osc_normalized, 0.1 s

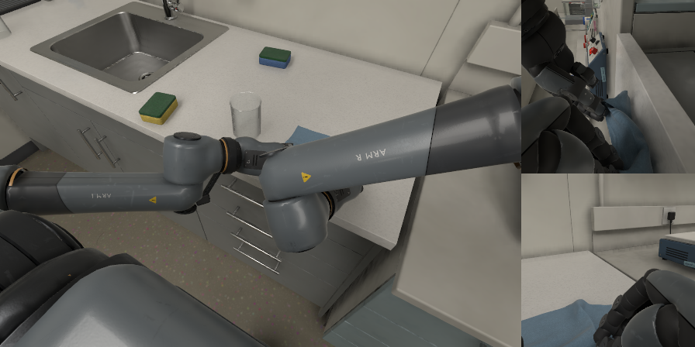R 479 95 54, 56 36 -75, 71 -68 20, 0, tips 18 46 121, 24 54 124, 6 53 124, -14 43 57. L 474 186 52, 83 -1 -56, -11 98 -18, 0, tips 16 -42 124, 24 -53 126, 6 -44 123, -14 -43 56. Camera 115 38 490, 53 31 -79, 50 -87 0

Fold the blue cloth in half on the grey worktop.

[0.000, -0.001, 0.004, -0.003, -0.019, 0.001, 1.00, 0.000, 0.000, 0.000, 0.000, 0.000, 0.000, 0.000, 0.000, 0.000, 0.000, 0.000, 0.000, 0.000, 0.000, 0.000, 0.001, -0.025, 0.000, 0.99, 0.000, 0.000, 0.000, 0.000, 0.000, 0.000, 0.000, 0.000, 0.000, 0.000, 0.000, 0.000]
